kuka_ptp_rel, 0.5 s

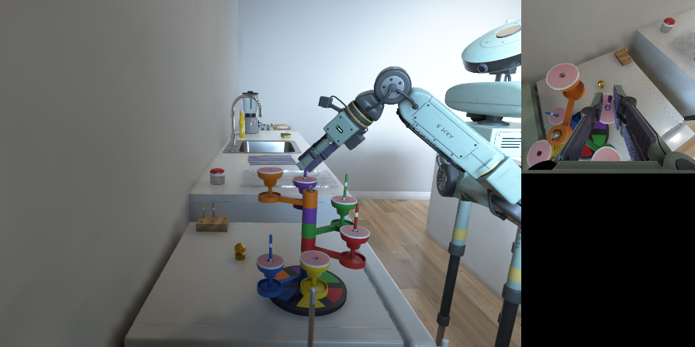R joints -79 95 51 89 73 85 13, 749 226 1130, 61 -34 -71, -50 -87 -1, 17. Torso joints 605. Base. Camera 867 972 1292, -1 -97 -25, -100 1 0

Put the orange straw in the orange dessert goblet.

PTP_REL {A1 -0.06, A2 2.61, A3 -1.99, A4 -2.88, A5 -2.00, A6 2.36, A7 0.57}
